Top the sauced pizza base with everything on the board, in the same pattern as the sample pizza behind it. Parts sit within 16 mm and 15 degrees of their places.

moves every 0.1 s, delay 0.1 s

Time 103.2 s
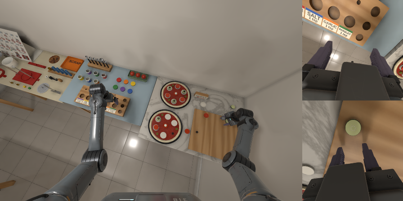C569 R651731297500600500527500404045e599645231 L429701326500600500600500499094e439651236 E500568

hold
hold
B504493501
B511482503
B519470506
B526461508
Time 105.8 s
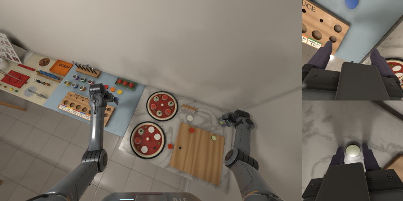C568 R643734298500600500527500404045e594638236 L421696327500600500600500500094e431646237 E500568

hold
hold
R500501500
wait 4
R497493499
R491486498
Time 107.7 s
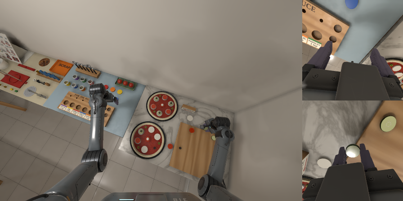C568 R597723283500600500533500406034e559651202 L421696327500600500600500500094e431646238 E500568

R448497484500497500500
R448498483500497501500
R449498483500497501500
R449498484500498500500
R449499484500498500500
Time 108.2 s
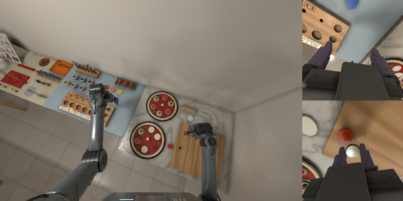C568 R568721274500600500538500408034e558647186 L421696327500600500600500500094e431646238 E500568

R449499484500497500500
R449499484500497500500
R448499484500498501500
R448500483500498501500
R448500483500497501500
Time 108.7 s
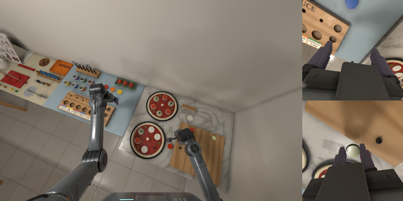C568 R537721264500600500543500410034e570646182 L421696327500600500600500500094e431646238 E500568

R448500484500497500500
R447501483499497500500
R449501483499497501500
R448501483500497501500
R448502484500497500500
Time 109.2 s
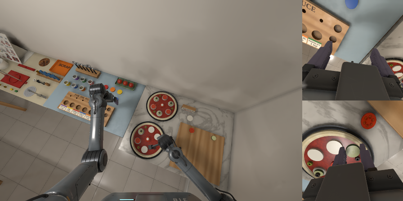C568 R511721256500600500547500412034e573648195 L421696327500600500600500500094e431646237 E500568

R449504484500497500500
R454505485500498501500e481505521
R462505488500498501500
R474507492
R482507494
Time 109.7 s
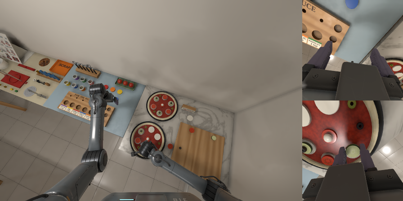C568 R487724249501600501551500414034e564651206 L421696328500600500600500500094e431646238 E500568

R492504497
R498501500
hold
hold
R500506499500499500500
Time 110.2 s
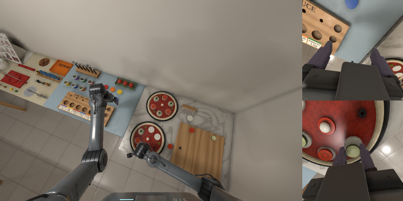C568 R484725247500600500551500414034e562651206 L421696327500600500600500500094e431646237 E500568

R501512498
R501511499
R500507500499500500505
R499503500
hold
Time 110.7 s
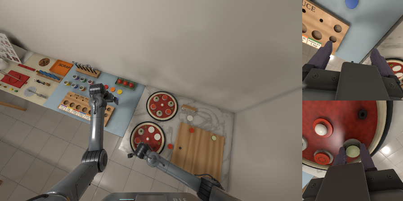C568 R484730247500600499552499415038e560651206 L421696327500600500600500500094e431646238 E500568

hold
hold
hold
R502492500
R506484501500499500487
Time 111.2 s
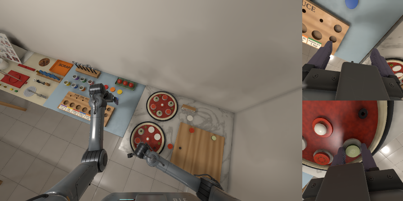C568 R484727247500600499552499415039e561651206 L421696327500600500600500500094e431646237 E500568

R518481502501494501500
R531483504501490501500
R538491504500489500500
R535500504500489500500
R525508503500492500500
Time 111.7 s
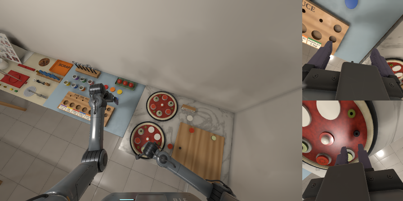C568 R501723249499600500566501425026e573649199 L421696327500600500600500500094e431646238 E500568

R514511502500496500500
R506507501500498499500
hold
R500500501500500500500
hold
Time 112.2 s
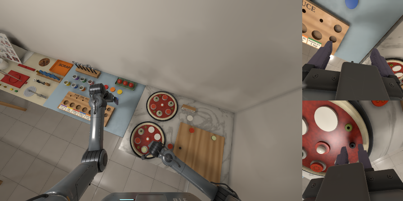C568 R503725249500600500568500427026e575648198 L421696327500600500600500500094e431646238 E500568

hold
R500507500
R499513499
R499514499
R500512500500500500490
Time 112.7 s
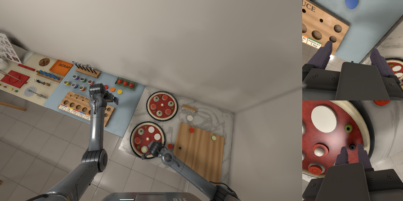C568 R503730249500600500568500427026e574649198 L421696327500600500600500500094e431646237 E500568

R500508500
R500505500
hold
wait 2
R500500500500500500503
hold
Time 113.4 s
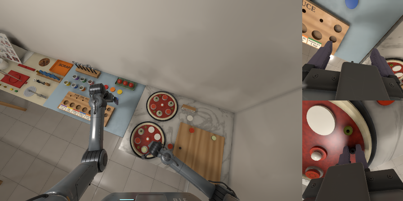C568 R503732249500600500568500427016e573649199 L421696327500600500600500500094e431646237 E500568

hold
R500500500500500500496
hold
hold
hold
hold
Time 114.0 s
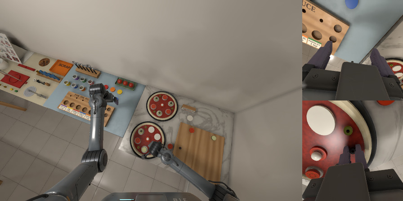C568 R503732249500600500568500427016e573649199 L421696327500600500600500500094e431646238 E500568

hold
R500500500500500500503
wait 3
R500500500500500500496
hold
hold
